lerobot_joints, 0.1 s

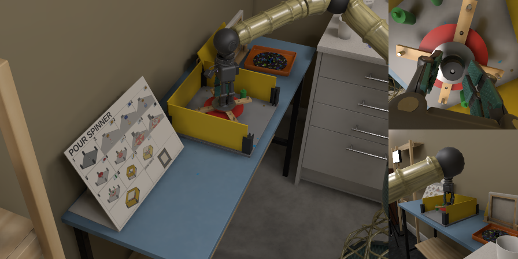R joints 116 30 68 90 -67 -83 -165, 802 -79 93, 0 0 -100, 64 -77 0, 48. Torso joints 461. Base. Camera 331 1327 1173, 30 -71 -64, -92 -38 -1
{"j1.pos": 116.3, "j2.pos": 29.5, "j3.pos": 68.2, "j4.pos": 89.9, "j5.pos": -67.2, "j6.pos": -82.6, "j7.pos": -165.3, "grip.pos": 43, "t1.pos": 461.1, "forward.pos": 0.0, "left.pos": 0.0, "turn_left.pos": 0.0}

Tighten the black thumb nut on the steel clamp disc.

{"j1.pos": 116.3, "j2.pos": 29.6, "j3.pos": 68.3, "j4.pos": 90.0, "j5.pos": -67.2, "j6.pos": -82.7, "j7.pos": -166.5, "grip.pos": 43, "t1.pos": 461.1, "forward.pos": 0.0, "left.pos": 0.0, "turn_left.pos": 0.0}
